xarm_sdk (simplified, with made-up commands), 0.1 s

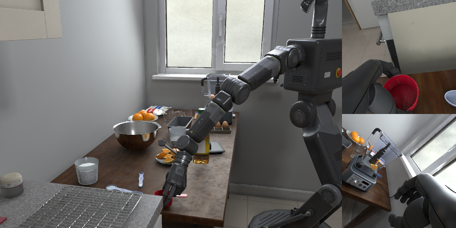R 385 -288 298, 46 4 -89, 81 39 44, 31, tips 15 23 124, 21 70 126, 4 70 125, -13 71 121, -27 72 109. L 41 888 28, 25 37 -89, 83 -56 0, 66, tips 14 -6 124, 24 -87 125, 7 -87 126, -10 -43 56, -22 -42 51. Base. Camera -845 1487 653, 78 -57 -26, -59 -81 -1
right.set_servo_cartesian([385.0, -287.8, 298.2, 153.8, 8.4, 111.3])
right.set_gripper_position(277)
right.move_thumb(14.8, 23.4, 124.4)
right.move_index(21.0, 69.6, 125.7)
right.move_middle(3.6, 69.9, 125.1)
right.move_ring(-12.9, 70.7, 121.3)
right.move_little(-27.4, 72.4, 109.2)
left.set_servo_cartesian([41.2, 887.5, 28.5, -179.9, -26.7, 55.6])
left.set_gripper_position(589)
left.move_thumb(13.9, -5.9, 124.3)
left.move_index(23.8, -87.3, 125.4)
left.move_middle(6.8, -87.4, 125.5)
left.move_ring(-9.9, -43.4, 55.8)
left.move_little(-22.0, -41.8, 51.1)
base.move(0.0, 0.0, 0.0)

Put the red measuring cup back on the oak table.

right.set_servo_cartesian([385.1, -287.9, 298.2, 153.8, 8.4, 111.3])
right.set_gripper_position(275)
right.move_thumb(14.7, 23.7, 124.4)
right.move_ring(-12.8, 69.9, 121.2)
right.move_little(-27.6, 72.8, 109.3)
left.set_servo_cartesian([42.9, 886.9, 29.1, -179.9, -26.6, 55.7])
left.set_gripper_position(456)
left.move_thumb(14.3, -25.8, 123.3)
left.move_index(22.9, -78.4, 125.3)
left.move_middle(6.9, -78.0, 124.5)
left.move_ring(-10.0, -43.6, 55.6)
left.move_little(-21.6, -41.8, 51.2)
